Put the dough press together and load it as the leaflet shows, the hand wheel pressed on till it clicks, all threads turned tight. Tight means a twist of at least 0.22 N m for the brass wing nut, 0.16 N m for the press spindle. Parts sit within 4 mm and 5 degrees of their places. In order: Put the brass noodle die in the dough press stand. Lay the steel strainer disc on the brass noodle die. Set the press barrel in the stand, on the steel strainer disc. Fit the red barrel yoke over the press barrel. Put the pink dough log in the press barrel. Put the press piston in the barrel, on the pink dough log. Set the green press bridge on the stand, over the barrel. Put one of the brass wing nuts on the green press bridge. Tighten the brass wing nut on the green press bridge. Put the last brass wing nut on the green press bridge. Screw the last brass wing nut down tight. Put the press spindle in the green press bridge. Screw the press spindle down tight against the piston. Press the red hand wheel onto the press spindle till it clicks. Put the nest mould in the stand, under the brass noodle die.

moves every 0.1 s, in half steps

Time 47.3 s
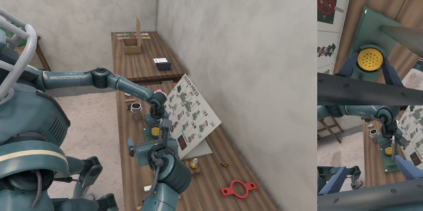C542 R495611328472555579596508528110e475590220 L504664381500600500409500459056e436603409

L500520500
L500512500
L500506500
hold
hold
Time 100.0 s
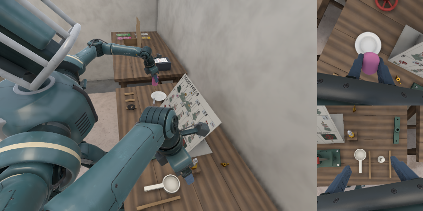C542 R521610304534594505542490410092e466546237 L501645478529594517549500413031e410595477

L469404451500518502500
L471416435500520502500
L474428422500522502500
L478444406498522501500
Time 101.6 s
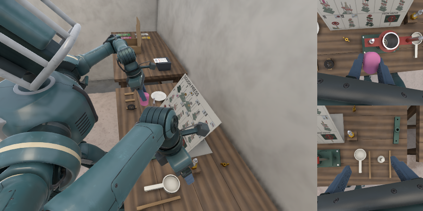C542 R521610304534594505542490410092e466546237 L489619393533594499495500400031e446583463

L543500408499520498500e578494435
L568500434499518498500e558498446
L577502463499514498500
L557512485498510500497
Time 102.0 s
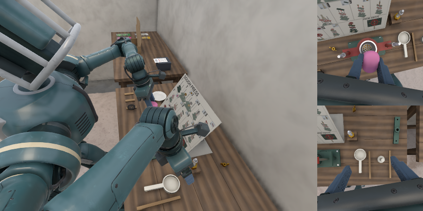C542 R521610304534594505542490410092e466546237 L501619379534594494483500402031e459582451

L528520496498506500496
L508516502500502498509
L503504503500500498497
hold
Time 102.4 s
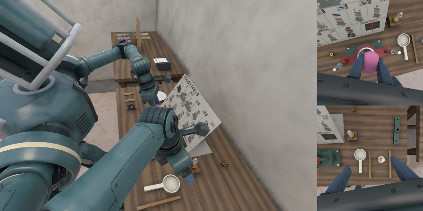C542 R521610304534594505542490410092e466546237 L505622378534594493480500402029e460584451

L500498500
hold
hold
L501512504
L502522507498500500500
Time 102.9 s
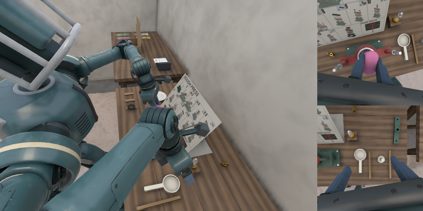C542 R521610304534594505542490410092e466546237 L505624379534594493480500402025e460584451

L502528509496500499500
L501528506
L500528502
L500526500
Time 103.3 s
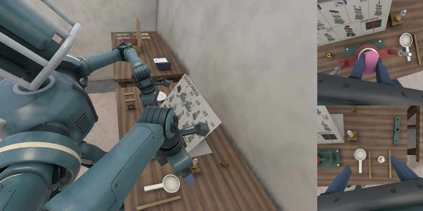C542 R521610304534594505542490410092e466546237 L506629380535593492480499402025e459588453

L500524500
L500524500
L500522500
L500518500
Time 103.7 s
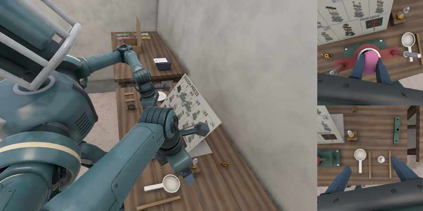C542 R521610304534594505542490410092e466546237 L506634380535593492480499402025e459591453

L500512502
hold
hold
hold
L500500498500500500523
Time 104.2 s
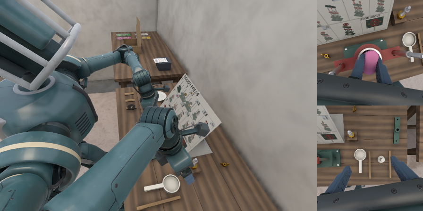C542 R521610304534594505542490410092e466546237 L506636380535593492480499402025e458592453

hold
hold
hold
hold
hold
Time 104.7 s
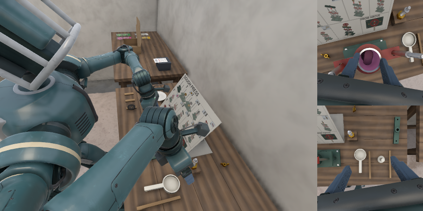C542 R521610304534594505542490410092e466546237 L506636380535593492480499402048e458592453

L500490500
L500474500
L485458503500498500512
L455448506502496500500
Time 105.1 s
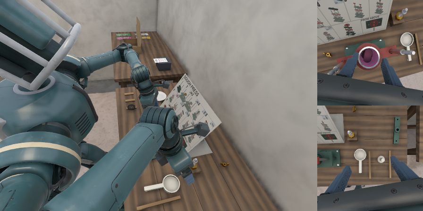C542 R521610304534594505542490410092e466546237 L503629380535593492481499402058e458590453

L431446514504492501500
L417454529505490503500e467460527
L429470553505490503500
L460484581505490503500
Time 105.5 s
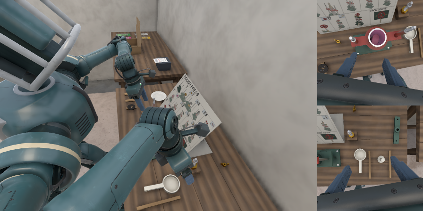C542 R521610304534594505542490410092e466546237 L488621388534594497487502401060e451583459

L484494601505490503500
L494500610506490501500
L493502614506490501500
L486500616506490501500
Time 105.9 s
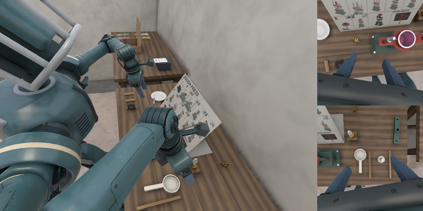C542 R521610304534594505542490410092e466546237 L487621408533594502494505400060e433586470

L481504613506490501500
L475510609506490501500
L479520604506490501500
L488532598506488501500
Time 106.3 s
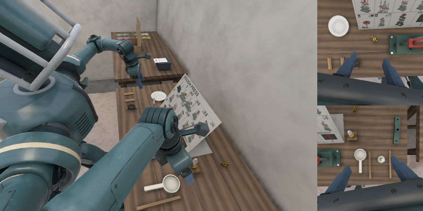C542 R521610304534594505542490410092e466546237 L482624433532594508502508400060e412589477

L507546590508488502500
L526560580508488502500
L539566567506490501500e498512501
L543566552504492499500e515508499
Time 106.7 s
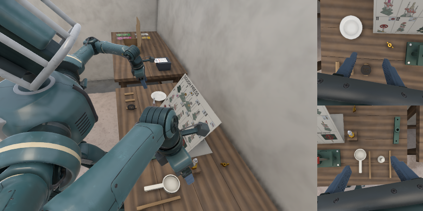C542 R521610304534594505542490410092e466546237 L487636449529594515509512401060e406593477

L537554534504494499500
L528538521504494499500
L517520508
hold
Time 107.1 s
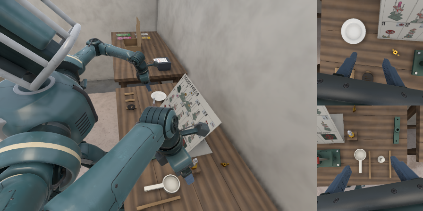C542 R521610304534594505542490410092e466546237 L492643453529594518513515402060e409594477

hold
hold
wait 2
R500500498
R502496490500504498500
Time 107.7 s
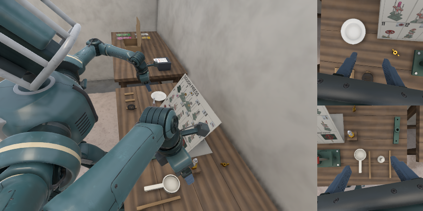C542 R522610304534594505542490410092e466546237 L492643453529594518513515402060e409594477

R507494481500506498500
R509490473502510499500
R511488464503514497500e480510481
R513486456503516495500e473512477
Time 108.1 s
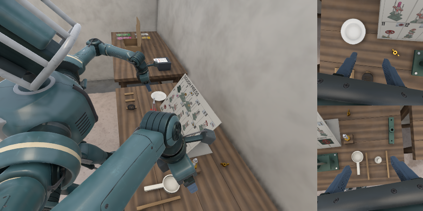C542 R523608297536593504534491406092e463548233 L492643453529594518513515402060e409594477

R513486448505518495500e470518472
R512486441507522496500e471528468
R511488437507524498500e469532466 L500500500
R509492436509524498500e471538466
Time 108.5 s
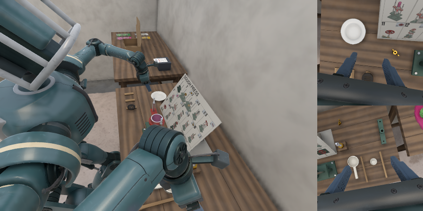C542 R526605285539592503519495402092e456553226 L492643453529594518513515402060e409594477

R507496436509522498500e471546466
R505500437511522498500e473552467
R504508443512522501500
R504514451514522503500
